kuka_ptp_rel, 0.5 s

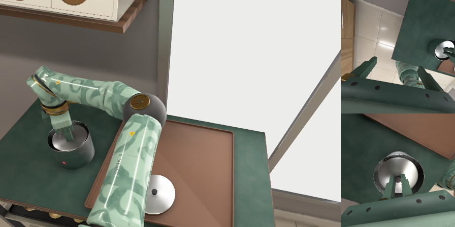R joints 113 9 -100 86 -111 98 -77, 517 9 108, 0 0 -100, -84 -54 0, 16. L joints 143 55 -102 104 164 -130 98, 466 283 306, 0 0 -100, 0 -100 0, 110. Torso joints 212. Base. Camera 85 -332 712, 69 3 -72, 11 -99 6

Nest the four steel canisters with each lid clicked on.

R: PTP_REL {A1 -0.75, A2 -0.07, A3 -0.30, A4 0.14, A5 -0.39, A6 -0.63, A7 0.58}
R: GRIP(36.4)
L: PTP_REL {A1 -0.05, A2 -0.04, A3 0.00, A4 -0.07, A5 -0.03, A6 0.01, A7 -0.04}
